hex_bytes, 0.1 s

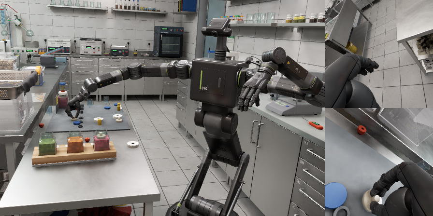R -524 548 1724, 0 100 1, -99 0 -12, 10, tips 14 33 124, 24 53 125, 6 61 124, -9 40 59, -21 40 54. L 363 280 1128, 0 100 0, 78 0 63, 96, tips 15 12 123, 21 -106 124, 4 -106 125, -13 -107 122, -28 -104 102. Base. Camera 585, 1 26 96, 100 -5 0

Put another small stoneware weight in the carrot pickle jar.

7FC7FD7AF800800800FFF7FD7F380080080080080080580C7F480C803800800800800800800800800800000800800800800800800800800800800800800800800800800800800
